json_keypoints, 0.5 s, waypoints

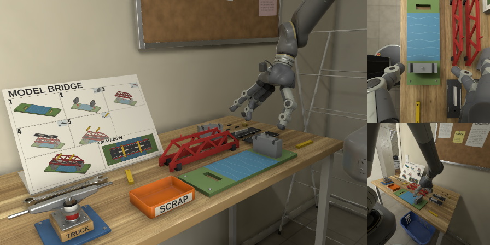R 458 -16 126, 5 43 -90, 99 -11 1, 108, tips 0 -68 176, 30 116 164, 0 64 178, -30 114 166. Camera -58 759 370, 73 -63 -27, -66 -75 -4
{"arm": {"points": [451.2, -67.5, 234.0, 393.9, -8.5, 125.6, 521.3, -22.8, 126.3], "thumb": [0.0, -67.5, 176.0], "index": [30.3, 116.0, 164.0], "middle": [0.0, 63.9, 177.9], "ring": [-30.3, 113.8, 166.2]}}

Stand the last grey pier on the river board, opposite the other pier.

{"arm": {"points": [470.8, -49.8, 249.3, 415.9, -3.1, 134.4, 540.3, -23.7, 135.9], "thumb": [0.0, -66.4, 176.0], "index": [30.3, 123.9, 157.6], "middle": [0.0, 63.8, 178.1], "ring": [-30.3, 124.9, 157.4]}}
